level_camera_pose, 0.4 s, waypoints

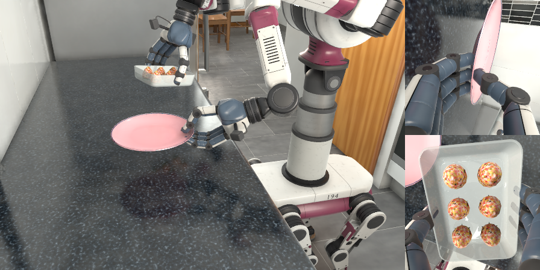R -101 328 960, -33 91 -27, -64 0 77, 101, tips 0 -57 146, 23 61 147, 0 61 147, -23 61 147. L -29 402 744, -93 37 2, -37 -93 2, 0, tips 0 9 144, 23 -6 145, 0 -6 145, -23 -6 145. Camera 1417, 0 48 88, 100 -1 0
R475582490467591473436500577101t500500500i500500500m500500500r500500500 L493600436407537502463407502000t500500500i500500500m500500500r500500500

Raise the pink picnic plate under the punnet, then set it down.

R472582484472591468425500566086t500530499i500482502m500483502r500483502 L491600461409537519464407508000t500475485i500510496m500510496r500510496
